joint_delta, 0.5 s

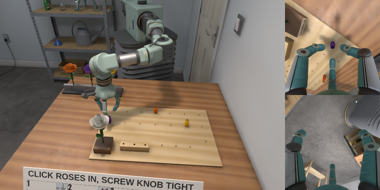R joints -1 136 7 108 -74 97 79, 348 -399 343, 0 0 -100, 0 100 0, 142, tips 0 -82 147, 71 41 147, -71 41 147. L joints 91 81 -93 80 -123 106 -84, 410 604 89, 0 0 -100, 64 -77 0, 47, tips 0 32 146, 27 -16 147, -27 -16 147. Torso joints 313. Base. Camera 492 1307 672, -28 -76 -58, -94 34 0

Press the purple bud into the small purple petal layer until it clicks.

L465497498497524450524488t500493500i494503500m506504500 B500500500
